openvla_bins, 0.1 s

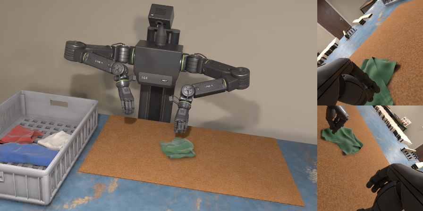R -150 24 1574, -10 91 41, 47 41 -78, 40, tips 13 13 105, 18 66 105, 3 66 105, -10 66 102, -23 68 92. L 88 127 1568, -12 94 32, 21 -29 93, 0, tips 12 -44 100, 20 -40 105, 4 -34 99, -11 -42 102, -23 -44 92. Base. Camera 807, 10 -90 -41

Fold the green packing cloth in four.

128 128 128 128 128 128 128 128 128 128 128 128 128 128 128 128 128 128 128 128 128 128 128 129 130 131 127 127 53 127 137 129 128 120 130 128 119 129 128 121 128 127 121 129 128 128 128
